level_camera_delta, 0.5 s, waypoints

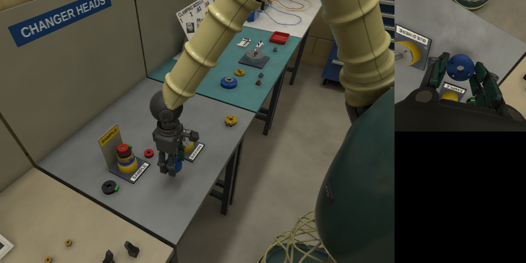R -81 657 536, 0 100 0, -37 0 -93, 56. Camera 755, 0 70 72, 100 0 0

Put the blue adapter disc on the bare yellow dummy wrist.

R513462573501606500487
